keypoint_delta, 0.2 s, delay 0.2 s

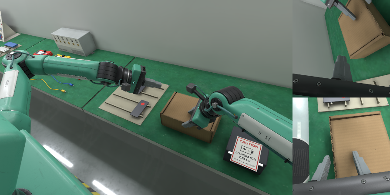R 78 560 435, -44 81 38, 51 -12 85, 52. L -26 476 559, 87 49 7, -48 87 -10, 0. Base. Camera 1449, -11 69 71, 99 16 0

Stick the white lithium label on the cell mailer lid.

R518482478482482514491496498 L500500500 B500500500
